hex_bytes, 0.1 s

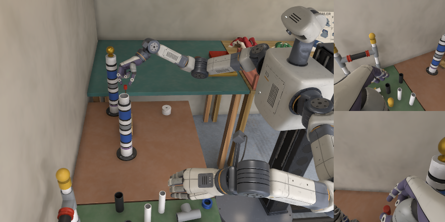R -161 746 1195, -5 75 -66, -100 -1 7, 14, tips 15 27 124, 15 69 125, 6 44 74, -10 41 66, -21 39 60. L 108 647 531, -1 85 53, 100 1 -1, 96, tips 15 12 123, 21 -106 124, 4 -106 125, -13 -107 122, -28 -104 102. Camera 1015, 3 61 80, 100 -5 0

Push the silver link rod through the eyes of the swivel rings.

7DF80182E800800800E28800800800800800800800800800800800800800800800800800800800800800000800800800800800800800800800800800800800800800
